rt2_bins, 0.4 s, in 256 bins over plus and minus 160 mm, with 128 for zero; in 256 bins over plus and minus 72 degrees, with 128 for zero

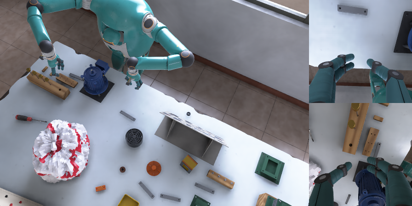R 499 -175 216, 0 0 -100, -94 -34 0, 35, tips 0 -29 145, 12 23 146, -12 23 146. L 320 263 152, 1 -1 -100, 0 -100 1, 29, tips 0 24 145, 12 -23 146, -12 -23 146. Base. Camera 1022 740 1529, -42 -19 -89, -48 88 4

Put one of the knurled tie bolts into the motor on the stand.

0 149 93 109 128 129 100 184 128 127 129 128 130 129 128 131 129 128 128 128 128 128 128 195 128 128 128 128 128 128 128 128 128 128 128 128
